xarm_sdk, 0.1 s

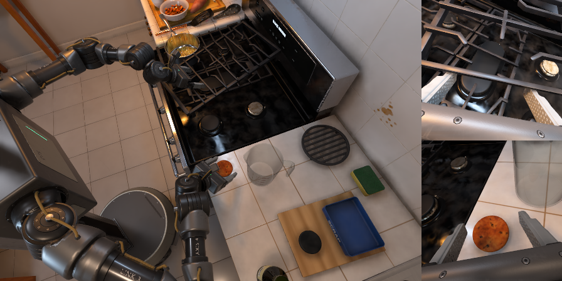R 540 -343 953, 81 6 -59, 7 -100 0, 86. L 735 36 1004, 77 -14 -62, -16 -99 3, 110. Base. Camera 340 -590 1767, 26 40 -88, 73 -67 -9
right.set_servo_cartesian([540.1, -342.6, 953.0, -179.7, -53.9, 3.8])
right.set_gripper_position(663)
left.set_servo_cartesian([735.3, 36.0, 1004.4, 177.3, -51.9, -7.0])
left.set_gripper_position(850)
base.move(0.0, 0.0, 0.0)

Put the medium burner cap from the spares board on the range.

right.set_servo_cartesian([522.4, -387.7, 982.8, -179.7, -53.9, -2.7])
left.set_servo_cartesian([730.7, 38.1, 1017.0, 177.6, -58.1, -7.8])
